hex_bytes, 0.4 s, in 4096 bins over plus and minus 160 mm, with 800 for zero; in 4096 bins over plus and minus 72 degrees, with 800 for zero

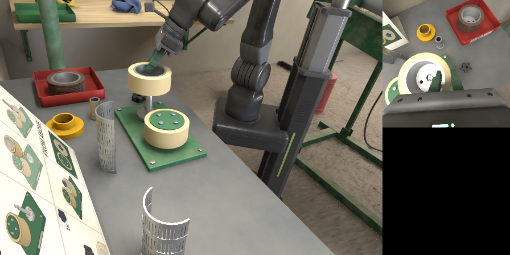R -88 332 791, -49 87 -7, -14 0 99, 23. Camera 494, 6 56 83, 99 -11 0

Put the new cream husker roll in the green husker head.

7758038FC800800800FF4
